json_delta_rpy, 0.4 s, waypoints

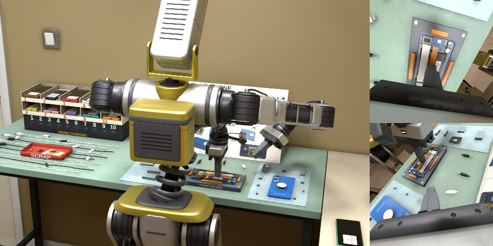R 403 -226 78, -45 62 -64, 81 58 0, 0. L 289 -104 37, 0 0 -100, -100 4 0, 0. Base. Camera -1453 -405 871, 91 22 -34, 24 -97 1

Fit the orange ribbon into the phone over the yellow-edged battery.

{"right": {"position": {"x": 6.1, "y": -6.8, "z": -4.4}, "rotation": {"roll": -5.7, "pitch": -3.7, "yaw": -4.6}, "grip": 0.31}, "left": {"position": {"x": 0.2, "y": 2.1, "z": 10.2}, "rotation": {"roll": 0.1, "pitch": 0.1, "yaw": -1.5}, "grip": 0.36}, "base": {"forward": -0.1, "left": -0.1, "turn_left": 0.0}}
